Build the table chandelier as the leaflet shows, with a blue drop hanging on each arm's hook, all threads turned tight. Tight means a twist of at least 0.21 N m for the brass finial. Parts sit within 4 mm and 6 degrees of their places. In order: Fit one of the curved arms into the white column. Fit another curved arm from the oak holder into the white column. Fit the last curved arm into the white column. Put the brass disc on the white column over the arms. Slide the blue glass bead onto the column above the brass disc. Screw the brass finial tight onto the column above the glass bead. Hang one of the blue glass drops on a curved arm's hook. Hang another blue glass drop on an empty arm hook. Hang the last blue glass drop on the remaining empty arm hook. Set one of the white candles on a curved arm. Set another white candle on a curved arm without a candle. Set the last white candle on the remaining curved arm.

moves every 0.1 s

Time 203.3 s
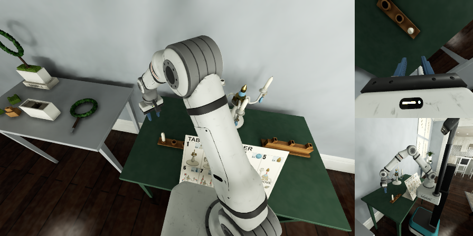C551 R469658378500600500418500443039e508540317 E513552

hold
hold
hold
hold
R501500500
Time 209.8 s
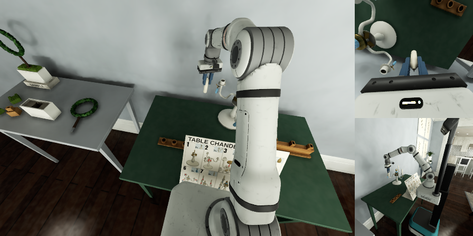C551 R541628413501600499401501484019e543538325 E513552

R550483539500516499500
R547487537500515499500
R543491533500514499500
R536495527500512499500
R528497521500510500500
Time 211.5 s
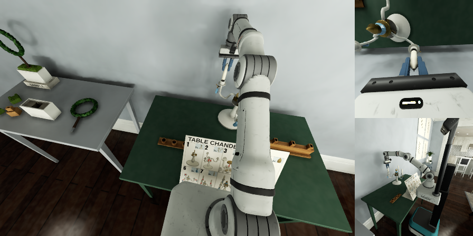C551 R569622435502600497402502517019e557562344 E513552

R500503500
R500505499
R500505499501500500500
R500504499
R500504499
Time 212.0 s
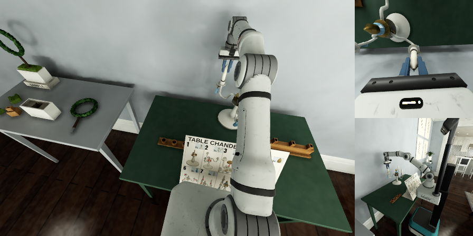C551 R570624435502600498401502517019e557561344 E513552

R500504500
R500504500
R500504500
R500505499
R500505500
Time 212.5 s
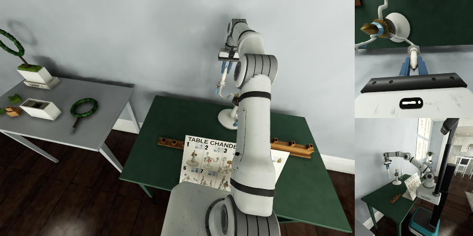C551 R570626435502600498402502517019e557562344 E513552

R500505500
R500505500
R500506499
R500505499
R500504500
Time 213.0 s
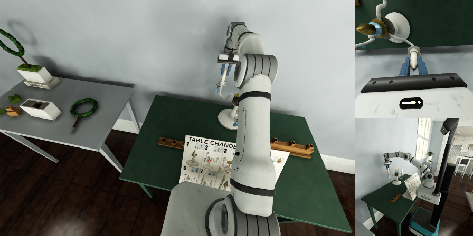C551 R570629435502600498401502517019e557562344 E513552

R500502500
R500501500500500500517
hold
hold
hold
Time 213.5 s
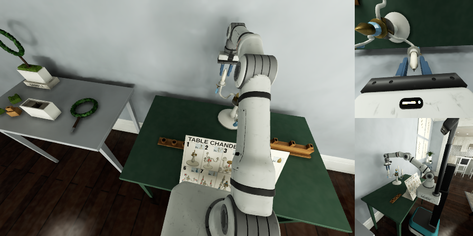C551 R570630435502600498402502517036e557562344 E513552

hold
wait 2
R500490500
R500481500
R500473499
R500471499500500500524
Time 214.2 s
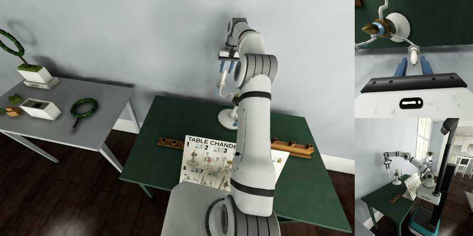C551 R570624435502600498402502517036e557561343 E513552

R501469498
R503469494
R510467483500502500500
R517466471500504500500
R526470459500507500500
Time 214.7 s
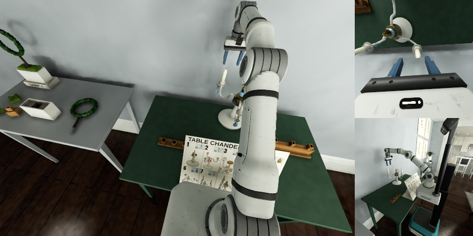C551 R573608429502600498402502520060e558553337 E513552

R532477452500509500500
R536486450500510501500
R539493449500511501500
R541499450500512500500
R541502450500513500500
